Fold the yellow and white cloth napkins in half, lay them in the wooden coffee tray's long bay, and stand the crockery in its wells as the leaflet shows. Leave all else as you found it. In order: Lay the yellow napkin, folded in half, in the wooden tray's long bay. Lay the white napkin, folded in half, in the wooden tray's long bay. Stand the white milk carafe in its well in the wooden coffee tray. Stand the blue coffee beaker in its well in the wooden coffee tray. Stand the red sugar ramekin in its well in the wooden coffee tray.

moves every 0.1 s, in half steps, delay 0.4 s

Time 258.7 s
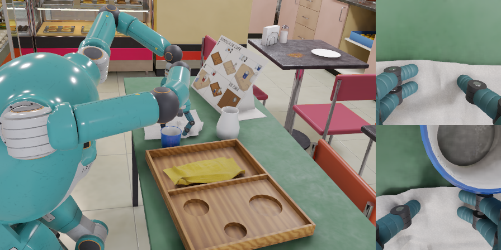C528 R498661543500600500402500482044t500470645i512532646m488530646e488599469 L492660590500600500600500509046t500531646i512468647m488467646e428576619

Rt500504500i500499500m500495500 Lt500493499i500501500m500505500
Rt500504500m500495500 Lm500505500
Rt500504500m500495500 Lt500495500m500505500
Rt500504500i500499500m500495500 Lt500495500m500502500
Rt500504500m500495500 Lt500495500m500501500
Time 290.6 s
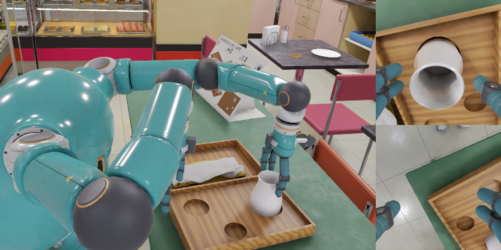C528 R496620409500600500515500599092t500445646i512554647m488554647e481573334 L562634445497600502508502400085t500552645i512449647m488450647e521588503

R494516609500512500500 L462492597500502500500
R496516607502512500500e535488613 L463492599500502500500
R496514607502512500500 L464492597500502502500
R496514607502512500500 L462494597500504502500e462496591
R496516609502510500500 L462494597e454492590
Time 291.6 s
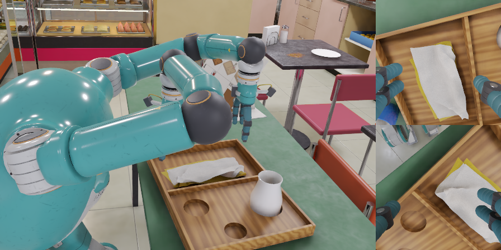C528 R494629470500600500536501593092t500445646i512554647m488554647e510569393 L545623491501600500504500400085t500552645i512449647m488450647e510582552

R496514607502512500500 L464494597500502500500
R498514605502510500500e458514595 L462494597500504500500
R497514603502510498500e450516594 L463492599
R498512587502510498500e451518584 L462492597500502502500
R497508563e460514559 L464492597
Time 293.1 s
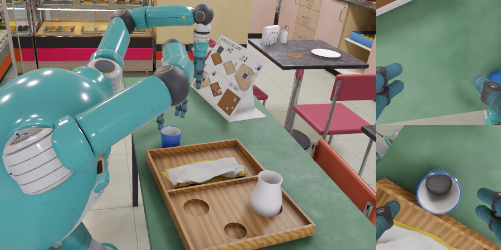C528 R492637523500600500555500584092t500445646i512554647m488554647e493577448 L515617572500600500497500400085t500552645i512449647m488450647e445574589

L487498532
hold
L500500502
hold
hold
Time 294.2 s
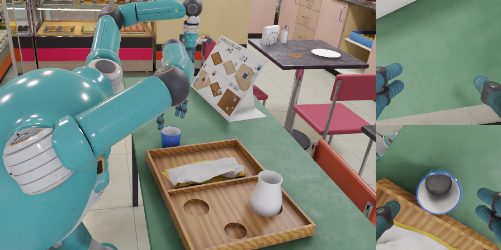C528 R492638523500600500555500584092t500445646i512554647m488554647e493578448 L507616593500600501495501400085t500552645i512449647m488450647e434572588

R500520500
hold
hold
hold
Rt500504500i500495500m500495500
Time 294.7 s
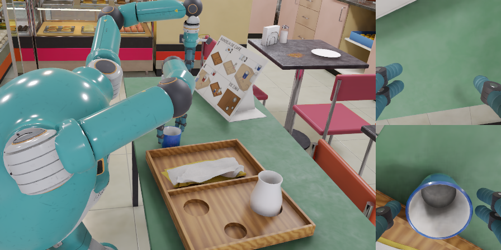C528 R493651523500600500554500584091t500446646i512554647m488553647e495584449 L507616593500600501495501400085t500552645i512449647m488450647e434572588

hold
Rt500504500i500495500m500495500
Rt500503500i500495500m500495500
Ri500495500m500495500
Rt500502500i500495500m500495500
Rt500503500i500495500m500495500
Rt500504500i500495500m500495500
Rt500504500i500495500m500495500
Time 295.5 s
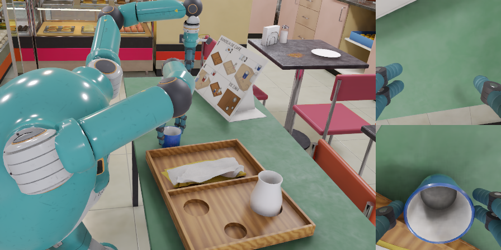C528 R493652523500600500554500584080t500450646i512547647m488546647e495584449 L507616593500600501495501400085t500552645i512449647m488450647e434572588

Rt500504500i500495500m500495500
Rt500505500i500495500m500495500
Rt500505500i500495500m500495500
Rt500499500i500495500m500500499
Rt500503500i500498500m500498500
Rt500510499i500495499m500493499
Rt500516498i500491499m500489499
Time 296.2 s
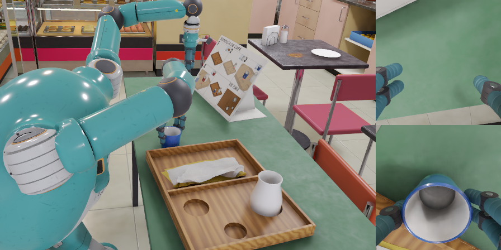C528 R493652523500600500554500584064t500456646i512537647m488538647e495584449 L507616593500600501495501400085t500552645i512449647m488450647e434572588

R500490500t500516498i500489498m500489498
R500474500t500516498i500488498m500487498
R503452492
R507434475
R513438450
R519464421e544470427
R526486405e548476410
R527496398e545484402
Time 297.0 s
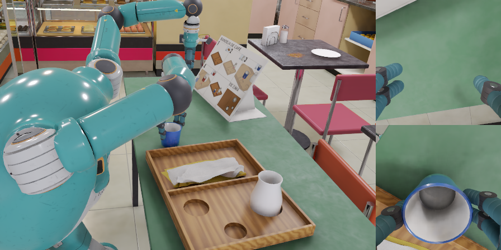C528 R493647522500600500554500584062t500458645i512536647m488537646e495581448 L507616593500600501495501400085t500552645i512449647m488450647e434572588

R525496399e538488405
R527496398e532494404
R527498400e523494403
R527498400
R527494400
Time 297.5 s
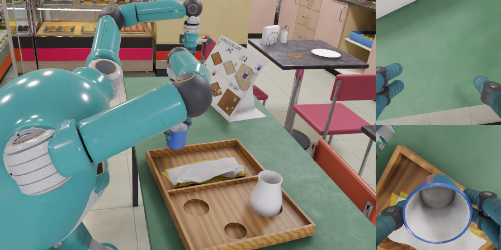C528 R498638501500600501554499584061t500458645i512536647m488537646e506574426 L507616593500600501495501400085t500552645i512449647m488450647e434572588

R525496399
R527496398
R527496400e487496403
R525498403
R524502407
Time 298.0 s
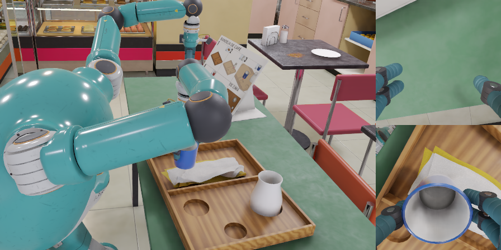C528 R506637473500600501554499584061t500458645i512536647m488537646e512573398 L507616593500600501495501400085t500552645i512449647m488450647e434572588

R520510423
R515518450498500500500
R507516475
hold
R500500500
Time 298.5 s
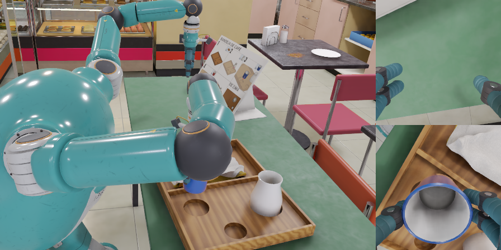C528 R512636446500600501554499584061t500458645i512536647m488537646e508574371 L507616593500600501495501400085t500552645i512449647m488450647e434572588

hold
hold
R500514502
R498528504
R496534504
R496532504
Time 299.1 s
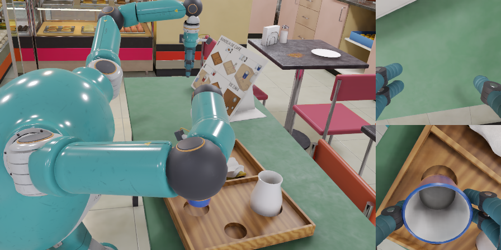C528 R514639439500600500554500584061t500458645i512536647m488537646e506576364 L507616593500600501495501400085t500552645i512449647m488450647e434572588

R498526502
R500520502
R500518500e502504502
R500514500e500500502 Le500504502
R500508500
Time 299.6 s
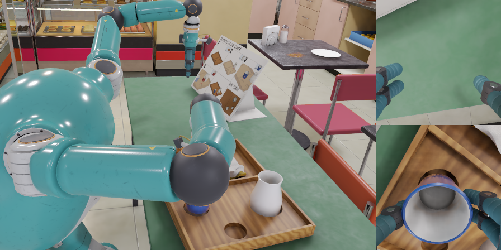C528 R514646440500600500554500584061t500458645i512536647m488537646e508580365 L507616593500600501495501400085t500552645i512449647m488450647e434572588

hold
hold
hold
Rt500512499i500491499m500491499 L501502494500494500500t500496500i500504500m500504500
Rt500504500i500497500m500497500 L502504486500488500500t500497500i500502500m500502500
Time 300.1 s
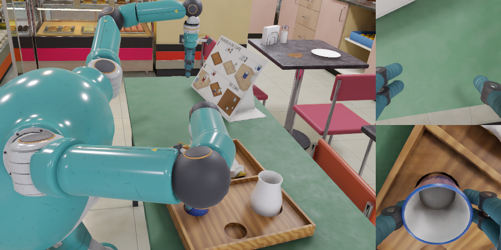C528 R514650440500600500554500584061t500458645i512536646m488537646e508581366 L507616593500600501495501400085t500552645i512449647m488450647e435573588

Rt500499500i500501500m500501500 L505508475500478500500t500492500i500505500m500505500
Rt500498500i500502500m500502500 L506510467500470500500t500501500i500501500m500501500
Rt500497500i500503500m500503500 L508512463500466500500t500495500i500505500m500505500
Rt500496500i500504500m500504500 L508512461500464498500t500501500i500501500m500501500
R500502500t500489500i500514500m500513500 L508512461498464498500t500497500i500504500m500504500
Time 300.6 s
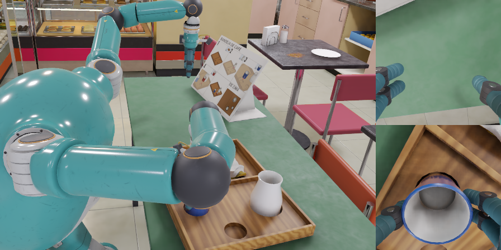C528 R514650440500600500554500584062t500458645i512536646m488537646e508581366 L508616592500600501499501400081t500549645i512451647m488452647e435572588

R500498500i500515500m500514500 L508512461498464500500t500502500i500499500m500499500
R500482498 L508514461500464500500t500501500
R499464494500498500500 L508512461500464500500
R494444483500494500500 L508512461500464500500
R488432465500490500500 L508512461500464500500
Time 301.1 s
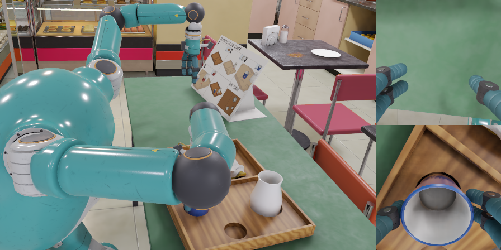C528 R514651440500600500554500584074t500452645i512543647m488543646e508581366 L509619582500600500531500405074t500546646i512455647m488455647e436572588

R481434442500484500500 L508512461500464500500e517508504
R477444424500480500500 L506512459500464500500
R474454414500478500500 L507512459500464498500
R474462410500476500500e430488417 L508512461500462498500
R474466408498476500500e423488420 L508512461500462500500
